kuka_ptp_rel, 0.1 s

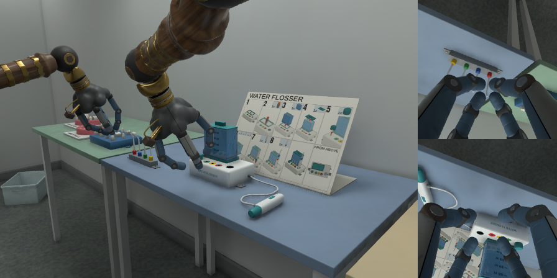R joints 58 55 -128 116 12 -74 18, 560 -151 122, 48 -2 -87, 38 90 19, 56, tips 0 -38 178, 37 0 179, 0 37 179, -37 0 178. L joints 3 -18 1 124 -2 -76 -24, 530 279 147, 49 6 -87, -82 36 -44, 16, tips 0 18 178, 18 0 179, 0 -18 179, -18 0 179. Torso joints 583. Base. Camera 33 -781 365, 66 71 -23, 73 -68 -1

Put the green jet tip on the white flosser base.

R: PTP_REL {A1 -0.83, A2 2.95, A3 -0.29, A4 -1.00, A5 1.54, A6 2.35, A7 -3.85}
R: GRIP(59.2)
L: PTP_REL {A1 -1.38, A2 1.37, A3 -0.24, A4 -1.64, A5 -0.56, A6 1.61, A7 -3.65}
L: GRIP(16.5)
